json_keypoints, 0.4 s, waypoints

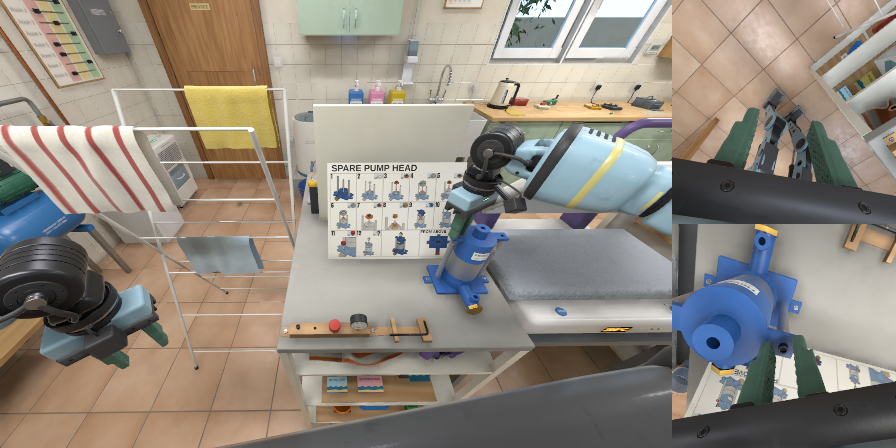R 470 -365 195, 0 0 -100, -37 93 1, 19. L 319 297 141, 1 -1 -100, 48 -88 1, 48. Base. Head -8 40. Camera 104 -12 567, 76 -11 -64, -15 -99 0
{"right": {"points": [470.6, -365.8, 315.5, 477.4, -383.2, 195.4, 462.9, -347.3, 195.6]}, "left": {"points": [318.1, 298.3, 261.2, 335.1, 267.5, 141.5, 302.5, 327.3, 140.9]}, "base": [0.0, 0.0, 0.000], "head": [-0.148, 0.699]}

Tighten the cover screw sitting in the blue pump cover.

{"right": {"points": [470.4, -365.6, 315.5, 470.2, -374.9, 195.4, 470.3, -354.9, 195.6]}, "left": {"points": [318.0, 296.8, 261.1, 335.4, 267.6, 141.0, 302.9, 327.5, 141.1]}, "base": [-0.1, -0.2, 0.000], "head": [-0.145, 0.698]}
